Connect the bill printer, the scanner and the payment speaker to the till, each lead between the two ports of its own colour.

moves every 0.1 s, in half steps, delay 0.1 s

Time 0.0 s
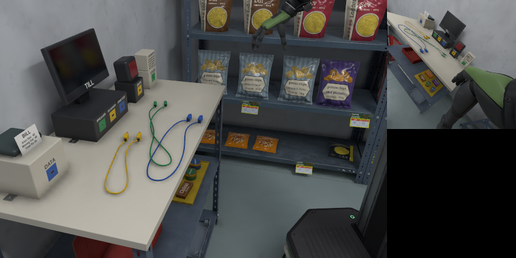C529 R573590570500600500400500496096t515488623i521606624m504606625r487607622e637492608

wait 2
Ri501500500r500489501
Ri502500500m501500500r500458494
Rm502500500r502437467
Rm502500500r503452448
Ri501500500r502481459
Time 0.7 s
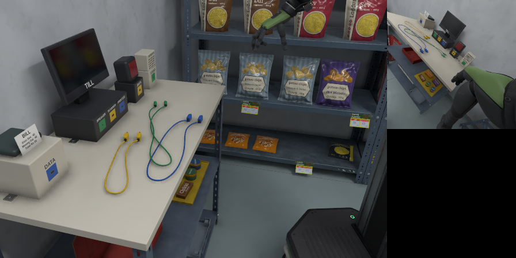C529 R573590570500600500400500496096t515488623i523605624m505606625r489548600e637492608

Rr501497481
Rr500499493
Rt500501500i498499500m498499500r500498496
Rt503516501i498493501m498483500r500499508
Rt504528502i498479503m498476500r500502511
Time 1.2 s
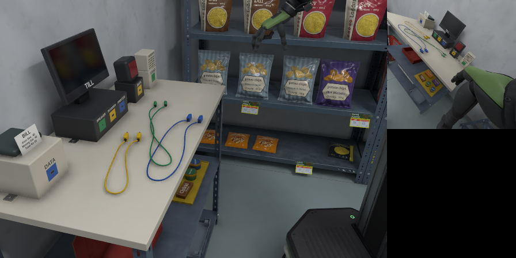C529 R573590570500600500400500496096t515489623i523604625m505605625r490539568e637492608

Rt504526501i500476503m499479501r500502511
Ri500476501m500483501r500501509
Ri499479498m500484500r500499507
Rm500485499r500499507
Rm500491499r500499507
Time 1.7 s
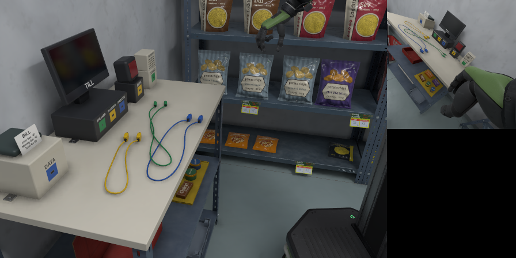C529 R573590570500600500400500496036t520518625i521568626m504571626r490539585e637492608

Rr500500507
Rr500500507
Rr500501507
Rr500501507
Rr499501507
